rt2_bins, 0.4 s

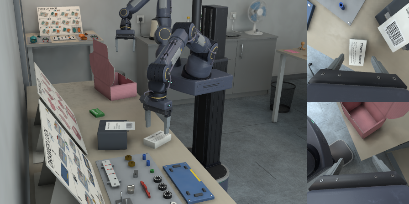R 277 -292 181, 23 40 -89, 87 -50 0, 90. L 559 555 65, 0 0 -100, 32 -95 0, 84. Base. Camera 1228 1650 659, -48 -80 -35, -86 51 1

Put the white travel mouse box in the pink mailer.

0 128 128 128 128 128 128 46 130 130 99 128 128 128 81 128 128 128
